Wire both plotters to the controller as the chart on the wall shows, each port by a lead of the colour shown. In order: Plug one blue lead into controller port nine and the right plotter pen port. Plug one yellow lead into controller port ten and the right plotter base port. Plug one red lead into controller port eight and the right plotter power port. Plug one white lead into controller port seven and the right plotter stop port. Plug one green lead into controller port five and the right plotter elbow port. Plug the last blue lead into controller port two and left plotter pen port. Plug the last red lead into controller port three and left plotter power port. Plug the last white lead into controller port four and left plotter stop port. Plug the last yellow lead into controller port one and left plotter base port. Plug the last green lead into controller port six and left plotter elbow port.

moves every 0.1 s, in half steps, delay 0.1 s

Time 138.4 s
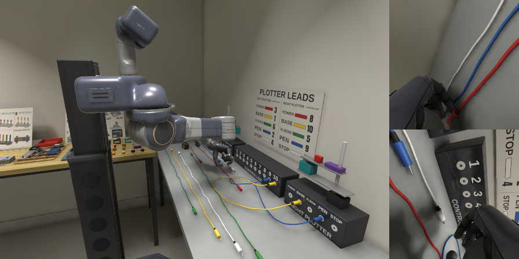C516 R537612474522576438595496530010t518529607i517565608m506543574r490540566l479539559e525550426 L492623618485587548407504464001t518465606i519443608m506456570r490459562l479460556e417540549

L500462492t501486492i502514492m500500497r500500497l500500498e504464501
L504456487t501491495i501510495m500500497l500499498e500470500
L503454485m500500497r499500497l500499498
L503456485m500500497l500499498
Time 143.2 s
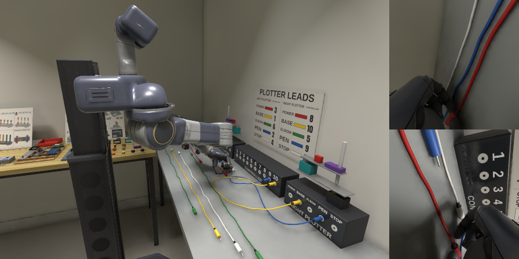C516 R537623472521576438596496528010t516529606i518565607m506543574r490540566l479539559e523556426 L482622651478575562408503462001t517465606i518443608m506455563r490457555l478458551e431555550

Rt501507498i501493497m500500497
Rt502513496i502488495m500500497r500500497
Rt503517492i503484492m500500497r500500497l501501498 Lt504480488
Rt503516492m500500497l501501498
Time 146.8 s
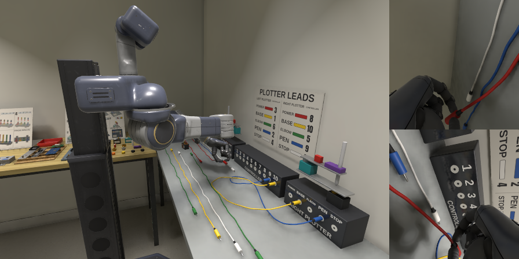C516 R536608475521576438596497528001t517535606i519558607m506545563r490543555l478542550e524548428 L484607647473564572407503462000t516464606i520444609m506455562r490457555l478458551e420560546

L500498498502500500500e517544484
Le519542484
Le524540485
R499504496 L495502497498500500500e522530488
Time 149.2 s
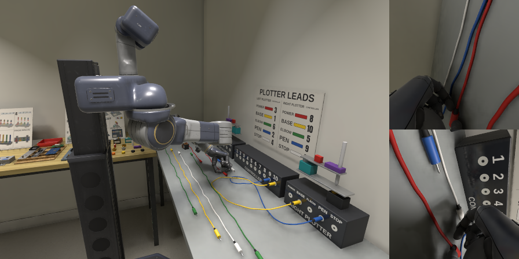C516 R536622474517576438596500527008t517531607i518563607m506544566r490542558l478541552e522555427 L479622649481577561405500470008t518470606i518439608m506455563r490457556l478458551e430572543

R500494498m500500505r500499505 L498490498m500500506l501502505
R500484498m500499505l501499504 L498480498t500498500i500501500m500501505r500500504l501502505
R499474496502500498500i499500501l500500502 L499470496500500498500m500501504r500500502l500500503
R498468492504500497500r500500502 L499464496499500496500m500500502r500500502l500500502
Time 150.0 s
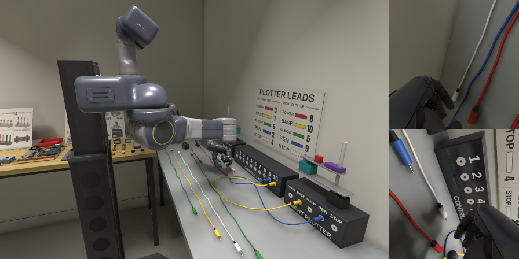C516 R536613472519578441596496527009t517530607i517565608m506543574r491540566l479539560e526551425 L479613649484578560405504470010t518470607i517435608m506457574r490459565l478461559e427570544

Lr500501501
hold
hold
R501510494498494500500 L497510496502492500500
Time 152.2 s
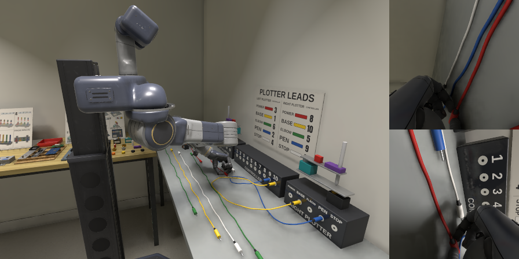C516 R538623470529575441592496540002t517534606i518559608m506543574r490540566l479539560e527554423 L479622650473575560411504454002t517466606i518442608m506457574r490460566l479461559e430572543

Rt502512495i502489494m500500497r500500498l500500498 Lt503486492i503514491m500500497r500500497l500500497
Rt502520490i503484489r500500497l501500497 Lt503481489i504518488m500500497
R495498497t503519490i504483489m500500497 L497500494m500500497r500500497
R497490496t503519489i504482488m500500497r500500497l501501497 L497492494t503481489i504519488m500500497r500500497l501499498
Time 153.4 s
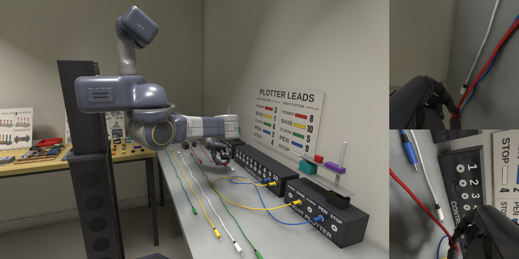C516 R536609473529575441591497540000t518535606i520557608m507543564r490541558l479540552e527547424 L480609647467565568411504454001t518465607i519443608m506456564r490459557l479459552e424574541

L499496496502500502500
Lr499498499
Rm500501500r500501499l500501499 L502498498500500500500
L500498498
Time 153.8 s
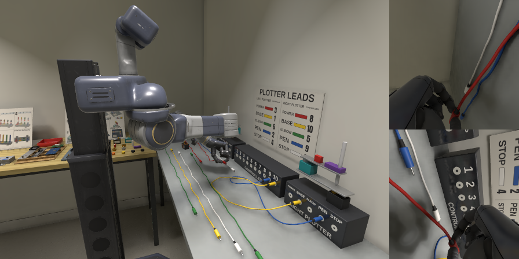C516 R536608474529575441592497540001t518535606i520557608m507544563r490541557l478541552e527547424 L480608646467564570411504454001t518465607i519443608m506456563r490458556l478459551e424574540

hold
R503498483 L509496486
R510494459 L526494468
R519492439e535488452 L541490449
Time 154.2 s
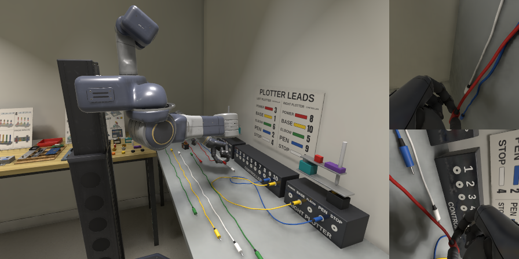C516 R536608473529575441592497540001t518535606i520557608m506545563r490542556l478542551e528547423 L481608646467564569411504454001t518465607i519443608m506456563r490457556l478458551e424575540

R522490426e537464450 L551488437
R524490416500498500500e536444446 L551490427
R525492411500494500500t502510495i501490494r500501500e536448432 L547492419e507524484
R527496409500490502500t501509495i500491494e535466420 L542494414t500490494i501510494e505526483
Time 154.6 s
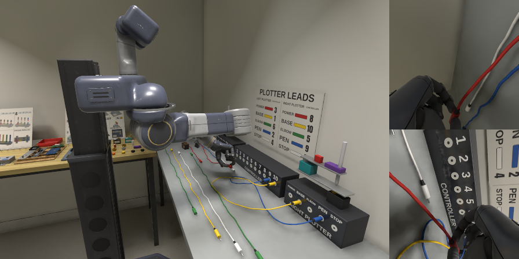C516 R540606460529576441591496541001t518535606i520557608m506545563r490542556l478542551e536539412 L491606635467564570411504454001t518465607i519443608m506456563r490457556l478458551e425580537

R527496407498490502500e530474413 L535494410t501488493i502512493e504528479
R529496407498488500500e523474410 L531496406t501486491i503514491
R529498409500486498500i502491495e516472407 L528498405t502484490i504515490
R527500411500486500500e511476398 L527500407t502482488i504517488
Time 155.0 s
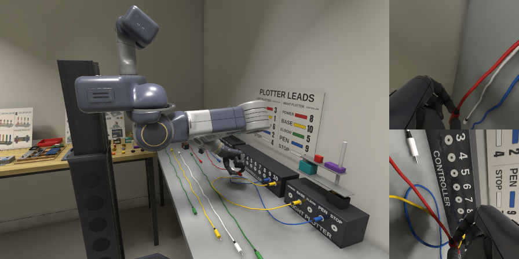C516 R548606437534576444587497549002t518534606i518557608m506545563r490543556l478542551e543532392 L501605613467564570411504454001t517465607i519443608m506456563r490457556l478458551e426587532

R526498413500486500500e502482396 L527500409t502480487i504519487
R525498420500484500500e493472402 L524498416
R521498433502482500500e485466413 L520498427
R515498452502482498500 L518500437500504500500i504519486
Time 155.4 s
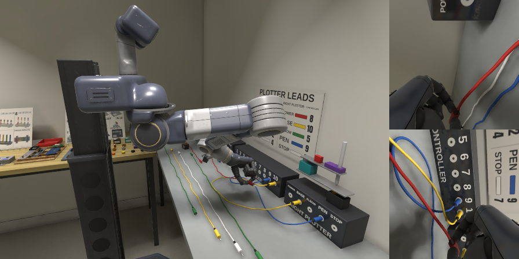C516 R554606418540576448581497559002t518535606i519557608m506545563r490543556l478542551e544526369 L507605593467564570411504454001t517465607i519443608m506456563r490457556l478458551e428592526

R511498475502480498500 L515500442502512498500t502483489i503517488m500499499l500500499
R512498489502478498500 L516498438501520496500t502487492i502513491l500499499
R511496492502478498500 L521498429503528495500t502492495i502509494m500499499r500499499
R509496494502480498500 L519500431503528495500e475516468
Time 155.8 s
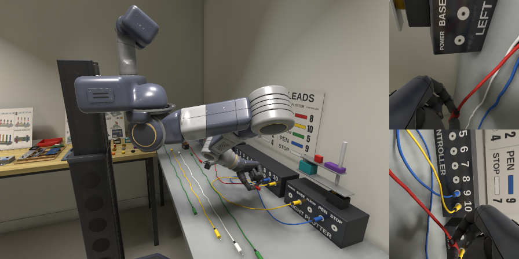C516 R558605412549575456571495571002t518535606i519557608m506545563r490543556l478542551e541521357 L511605579475564573407506463001t516465606i519443609m506455562r490457555l478458551e427597521

R505498495504484499500 L515498440503524495500e477510476
R503500495504486499500 L512500449501522496500
R503498495502488498500 L513500453501520496500
R504498497502488498500e489504465 L513500453501520496500
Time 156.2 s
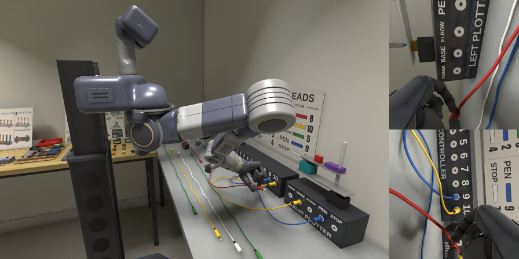C516 R560605411555576465560493579002t518535606i519557608m506545563r490543556l478542551e538518351 L516605566492562578402510482001t517465606i520443608m506454562r490456555l478457550e422600514

R504500497502486500500 L512498455501522496500m500501501r500501501
R503498495504486499500e483502465 L510498455501522496500
R501498496504486497500 L510500455501522494500
R501498496502486500500 L512500457501522494500e475486509
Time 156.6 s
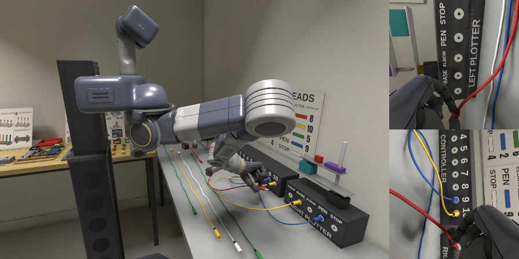C516 R561605411559576472552491585002t518535606i519557608m506545563r490543556l478542551e535518344 L520605556507561579401513498001t517465606i520443608m506455563r490457556l478457550e417600510

R501498496502486500500e482500469 L510500459499520496500e475474529
R504498497502486500500e481510463 L510500459499520496500e475468538
R504500497502486500500 L510498459499520496500e477466539
R501500496502486500500e479510465 L510498457499522496500e481464540
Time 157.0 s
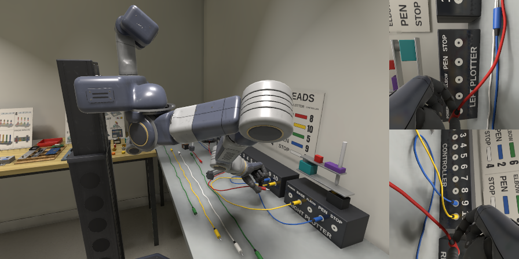C516 R562605411562576479542490590002t518535606i519557608m506545563r490543556l478542551e531519337 L523605546522560577403517514001t517465606i520443608m506455563r490457556l478457550e411596515

R501498496502486500500 L510500457499522496500e485464540
R503498495504486497500e478508470 L510500459499520496500e491464538
R504498497502486498500 L510498459499520494500e495464536
R501500496502486500500 L510498459497520494500e498470529
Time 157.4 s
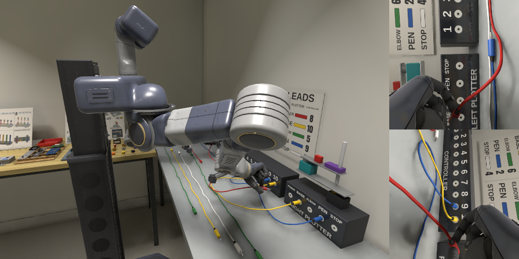C516 R563605410565575488532488594002t518535606i519557608m506545563r490543556l478542551e526520330 L526605537536560572407520530001t517465606i520443608m506455563r490457556l478457550e408588523

R501498496502486500500 L510500459497520496500
R502498498502486502500 L510498459498520498500
R504500497500486500500 L510498459497520496500t502492496l500501500
R503500495500484500500 L515498450497524496500
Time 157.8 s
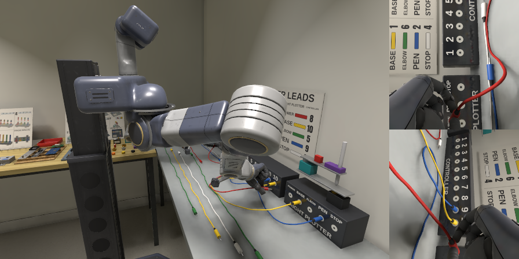C516 R564605410566575495521487597002t518535606i519557608m506545563r490543556l478542551e522520326 L530605527548560564413523543001t517465606i520443608m506455563r490457556l478457550e408583528

R503498495500480502500 L521498433495532497500
R505500493500478502500 L523498422496536499500
R507500493500478500500 L523498420496534501500
R507500493498480500500 L525498420494534501500
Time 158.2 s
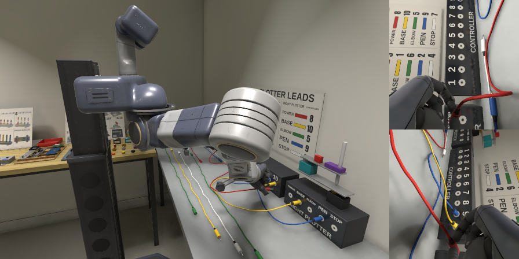C516 R565605409565576505507488599002t518535606i519557608m506545563r490543556l478542551e517521321 L535605513562560550425526561001t517465606i520443608m506455563r490457556l477458550e412578534

R505500493496480501500 L525498420494532503500
R505500495494482501500 L525498420495530505500e574474532
R507500495494484501500 L525496420495528507500e581472529
R507500495494484501500 L525496418498528509500
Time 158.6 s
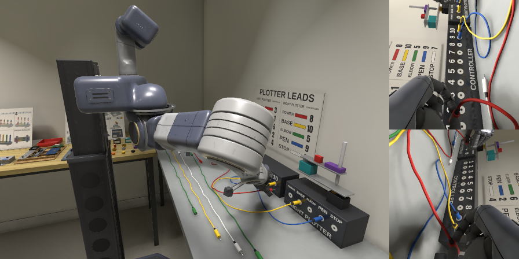C516 R567605408563576512492491599002t518535606i519557608m506545563r490543556l478542551e513523317 L541605494570564531442527577001t517465606i520443608m506455563r490457556l477458550e426572542

R507502495494486501500 L525496418498526509500
R509502494494488501500 L524496416498524509500
R507502495492488500500 L526496413500524510500
R507502495492490500500 L527498409502524510500
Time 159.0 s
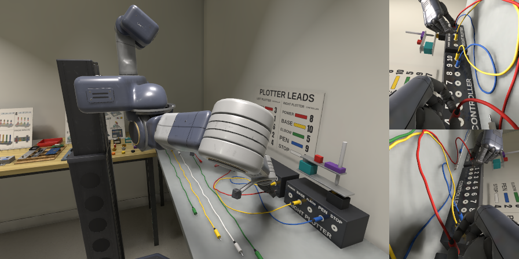C516 R569606407561578515481495598002t518535606i519557608m506545563r490543556l478542551e514523317 L547604475570569516456525586001t517465606i520443608m506455563r490457556l477458550e448565546

R509502494494490499500 L529498407502522510500t503491496i500509494
R513504495494490499500 L534502412504520509500i500510494
R517508495494492499500 L539506419504518507500t503488494i501512492
R522512496496494499500 L543514437501514506500t502485492i503513491
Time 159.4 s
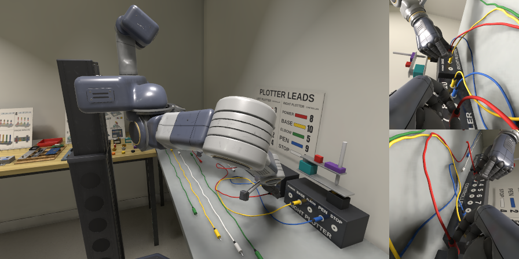C516 R571607406560578516473501596002t518535606i519557608m506545563r490543556l478542551e515523319 L555605454566575506470519593002t519466606i519443608m506455563r490457556l477458550e474555541

R524514499e513528506 L543522457500508502500t502483490i503514490
R523514502e511528504 L538524476t502481489i503516489
R516514501e511522506 L530520488t502480487i504518487
R511508502e507514503 L517512495t502482489i504516489
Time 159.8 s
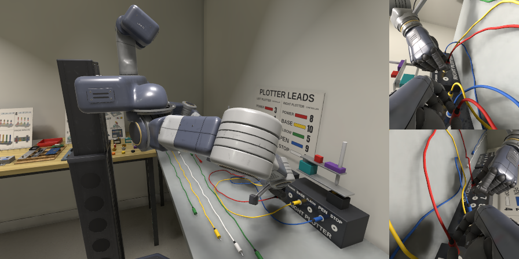C516 R577610405560578516471503596002t518535606i519557608m506545563r490543556l478542551e518527320 L565609443564577502476518595001t519466607i519444607m506455563r490457556l477458550e488551532

R502502502 Lt501486492i503512492m500499499r500499499l501499500
Lt500491495i501508495
L498498502i502508495
hold
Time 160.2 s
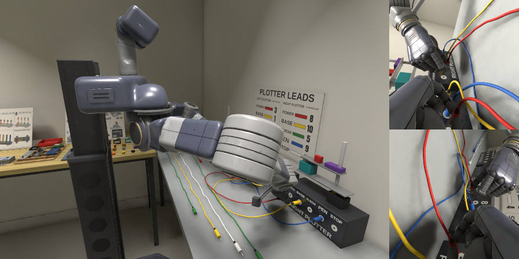C516 R579612406560578516471503596002t518535606i519557608m506545563r490543556l478542551e518529320 L567611442564577502476518595002t519466607i518444607m506454562r490456555l478458550e490552530

hold
hold
hold
R496498503 L494500503
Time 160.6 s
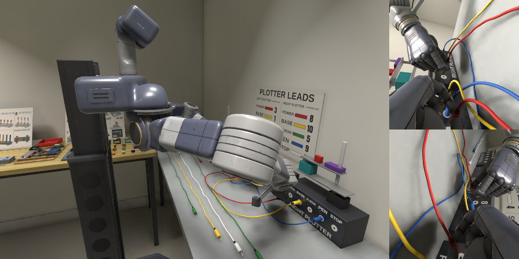C516 R579612406560578516471503596002t518535606i519557608m506545563r490543556l478542551e518529320 L567611442564577502476518595002t519466606i519443608m506454562r490456555l478457550e490552530

R497498505 L495500505
hold
hold
hold
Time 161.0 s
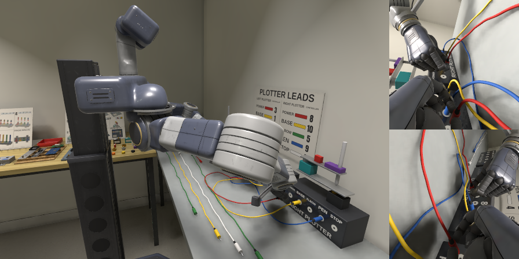C516 R578612406560578516471503596002t518535606i519557608m506545563r490543556l478542551e519529320 L567611443564577502476518595002t519466606i519443608m506454562r490456555l478457550e489552530

hold
R504496501498498502500 L506498501502498500500
R509496504499494504500 L515498501502496500500
R511498504 L513498502
R509498504 L509498502
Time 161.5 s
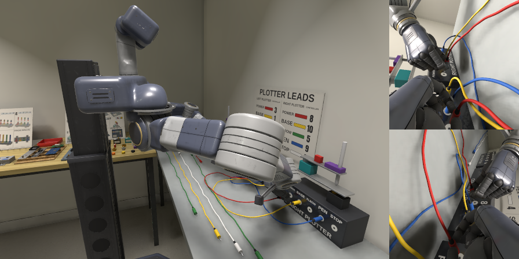C516 R580611406559579517469503595002t518535606i519557608m506545563r490543556l478542551e520529321 L569611443564576504474517595002t519466606i519444608m506454562r490456555l478457550e490552529

R507498505 L507498503
R505498503 L505498503
R505498503 L505498505
R507498503 L505498505
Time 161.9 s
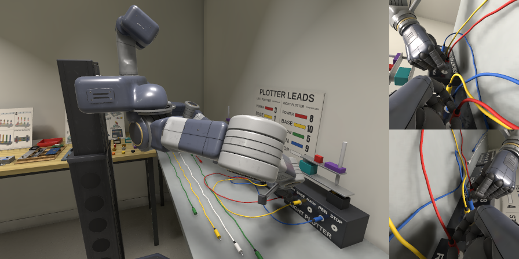C516 R582611407558579517468503595002t518535606i519557608m506545563r490543556l478542551e521530322 L571611444564577504474517595002t519466606i519444608m506454562r490456555l478457550e492551528

Lt500489495i501509495m500501501l500501501
Rt501510494i502490494 L502500502
Rt501512493i502488493 Lt500487493i501511493r500501500
Rt501514492i502487492 Lt500485492i502513492
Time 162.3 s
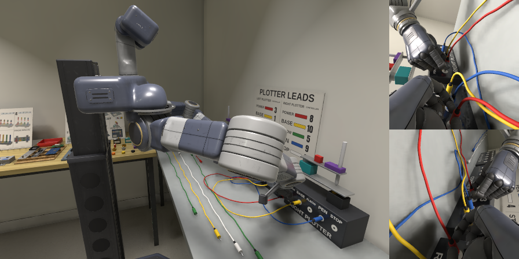C516 R583611407558579517468503595001t518535606i520557608m506545563r490543556l478542551e521530323 L572611444564577504474517595002t519466607i519443608m506455563r490456555l478458551e492550528

Rt501516491i501485490 Lt501483490i503515490
Rt502519489i503482488 Lt501480488i504517488
Rt502520487i504481487 L501500504t501480487i504518487
R504498501 L503500504
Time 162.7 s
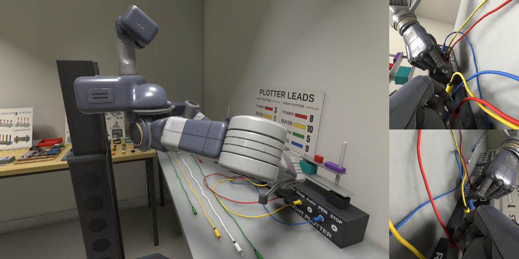C516 R582611407558579517468503595001t518535606i519557608m507545563r490543556l478542551e521530323 L572611444564577504474517595001t519466607i519443608m506455563r490457556l478458551e492550528

R506498501 L505500505i504518488
R509498502 L508500509
R513500502 L510500508
R513500502 L512500508
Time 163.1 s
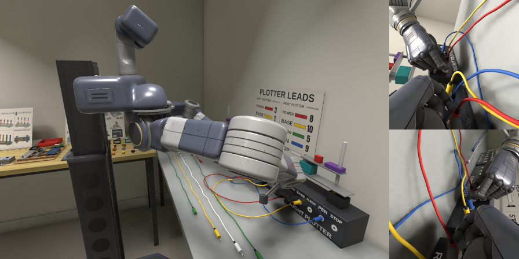C516 R583611408558579517468502595001t518535606i518557608m506545563r490543556l478542551e522530323 L572611444564576503474517595001t519466607i519443607m506455563r490457556l478458551e492549528

hold
R508498500
hold
hold
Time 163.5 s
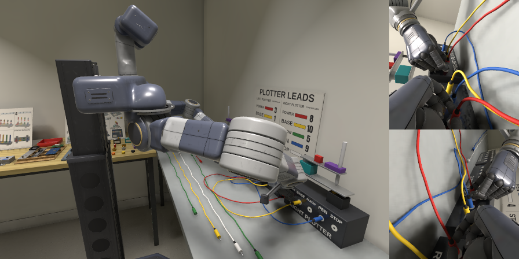C516 R584611408558580518468502595001t518535606i518557608m506545563r490543556l478542551e522531324 L573611444564577503474517595001t519466607i519443607m506455563r490457556l478458551e493548528

R504498499t501511494i502490494 L503500504t500489494i502510495
R500498500500500500500t499500500i500499500 L498500500t500500501i500501500
R494498499499502504500t500498500i500501500 L494500499499498504500t500502500i500499500
R489500496497504507500t500497501i500503500 L489500498498498511500t500503501i499497500
R483502495497504507500t500496500i499504500 L483502495496498511500t500504501i499496500
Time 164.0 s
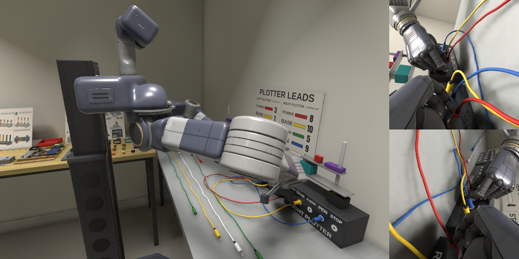C516 R583611408557580517469502595002t518534607i518557608m506545563r490543556l478542551e522530324 L573611444563577504473517595003t519467607i519443608m506455563r490457556l478458551e493548528

R478502494497504507500 L478502492496498509500t500503500
R485500497i499503500m500500501r500500501l500500501 L483500495
Ri500502500 L494498499500500502500t500499499i500498500m500501505r500502504l501501504
Rt501500500 Lt499498499m500502507r500501503l500501503
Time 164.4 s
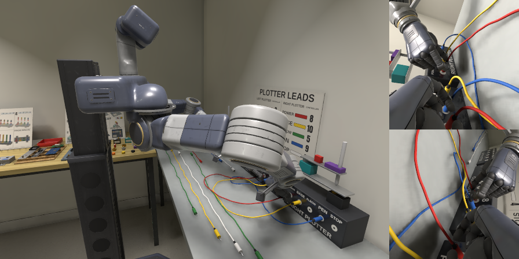C516 R580612407554583514471503596008t517530607i518562608m506545563r490543556l478542551e522526324 L569612443558581503471518594008t519470607i518439608m506455563r490457556l478458551e494545528

Lm500501508r500502507l501502506
Rt500504500i500495500m500498511r500497509l501497508 Lt499496500i501504500m500500507r500501508l501502506
Rt500505500 Lt499495500i500505500l501501505
Ri501494500 Li500505500
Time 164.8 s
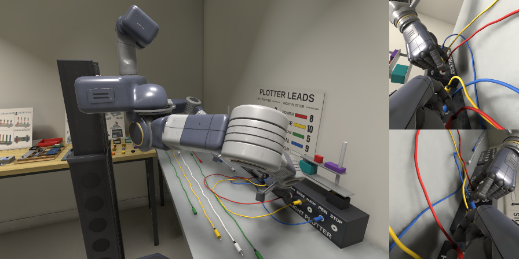C516 R580612407554583514471503596007t518531607i518562608m507544566r490542559l478541553e522526324 L569612443557582503471517594005t518468606i518438608m506457572r490460563l479461557e494544527

Rt500503500i501494499 Li500505500
Ri501494499 Lt500503500i501505500
Rt500499500i500499500 Lt501497496i501506496m500500499r500500499l500500499
Rt500503497i501495497m500500498r500501499l500500499 Lt502488492i503510492m500500497r500500497l500500497
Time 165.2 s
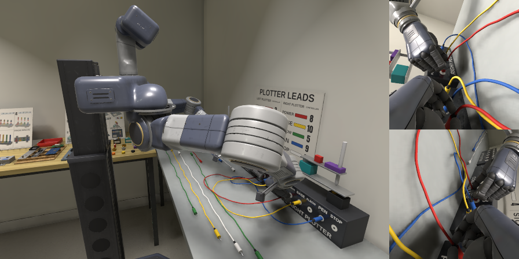C516 R580612407554583514471503596000t518536607i519555608m507543574r490540566l479539559e522526324 L569612443558582503471517594001t517466607i518444609m506457574r490460566l479461560e494544527

Rt501509494i502491493m500500497r500500497l501500497 Lt502481488i503514488l501500497
Rt502512492i503487491m500500497 Lt502483490i502514490m500500497r500500497
R502498502t502514493i503486491m500500497r500500497 L500496500t501486493i499512494m500500497r500500497l501499497
R507498503m500500497r500500497l501500498 L505496503t500491496i500509497m500500497
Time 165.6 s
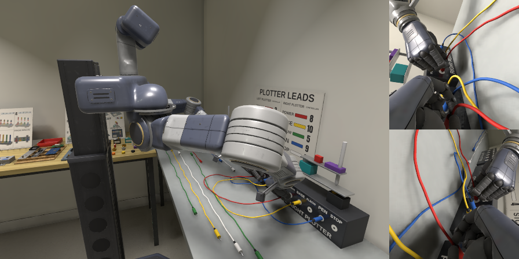C516 R580612407554583514471503596000t518537605i519553607m507543572r490540564l479539557e522526324 L569612443557582503471517594000t518462604i521448605m507457571r490460563l479461557e494545527

R513498504t501514493i503486491m500500497l500500498 L512496508t500492497i501507498m500500497r500500497
R517498505t502516492i504484490m500500497r500500497l500500498 L517498513t501489495i501509495m500500497r500500497l500500498
R523498504t502517490i504483488m500500497r500500497l500500498 L523500516t501487493i501511493m500500497l500500498
R529498502t502518490i504482488m500500497l500501498 L528500519t501485492i502513492m500500497r500499497l500500498
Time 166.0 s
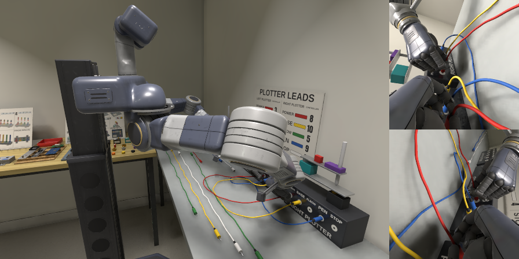C516 R581612407553583514470502595000t518537604i519552607m507543568r490540561l479539555e523527325 L569612443557582502472518594000t518463605i520448606m507457567r490460560l479460554e495543526

R533498502m500500497r500501498l500501498 L533500522t502483491i503514492l500499498
R533498504l500501498 L536500526t502482490i503516491m500499498
Lr499499499
Rm500501499r499501499l500501499 L536498526i503515492m500499499l500499499
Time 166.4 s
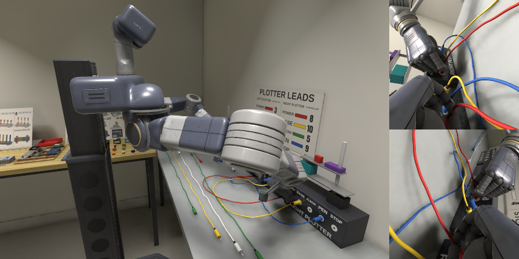C516 R582613407553584515470502595000t519538604i519552607m507543564r490541558l479540552e524529326 L570613443557582501473518594000t519462603i520449604m507456564r490459557l479459551e496541525

Lr499499499
hold
Rm500501499r500501499 L533500524t502483491r500499500
L517500513502498500500t501488495i502509496m500500502r500500501l500501501
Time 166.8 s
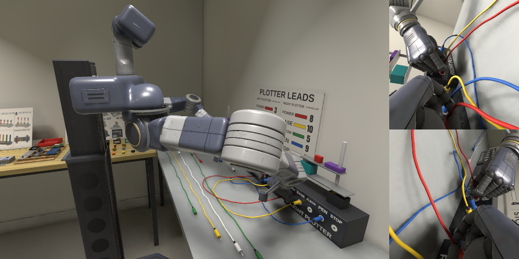C516 R582613407553584515470502595000t519538604i519552607m507544564r490541557l478541551e524529326 L570613443557582501473518594000t519462603i520449604m507455563r490458556l478458551e496541525

L501500504t499498500i499498501m500501507r500501506l501502505
R531496502 L498500500t499505503i498490503m500501506l501502508
L498498502t499507503i498489502m500501508r500501504
L498494502t499507503i498490502r500500502
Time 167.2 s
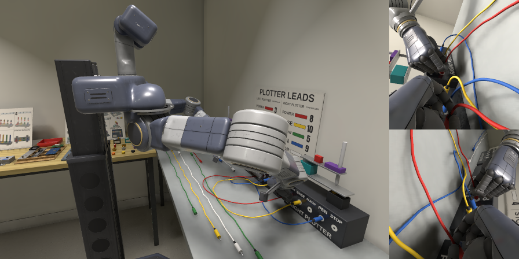C516 R582613408552584515469502595000t519538603i520552606m507545563r490542556l478541551e524528326 L569613443558581502472517594000t518463605i519445606m507456568r490459561l479460555e494545527

L496496503500498500500t499504501i499496501m500500504r500500502l500500502
Lt500501500i500500501
Lt500499499i500502500r500500502
R531494500 Lr500500502
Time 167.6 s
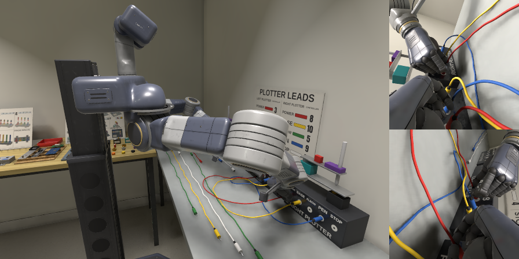C516 R582613408552584515469502595000t519538603i520552606m507545563r490542556l478541551e524529326 L569611443558581503471517594008t517470607i518436608m507457573r490459563l479461559e494545528

hold
Lr500501501
hold
L502502502
L504504501
hold
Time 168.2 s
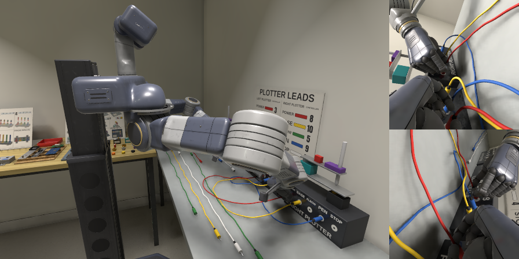C516 R582613407552584515470502595000t519538603i520552606m507545563r490542556l478541551e524529326 L569612443558581503471517594006t517468606i518438608m507457574r490460566l478461560e494545528

hold
hold
Lt500495500i501506499
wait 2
Lt500503500i500505500
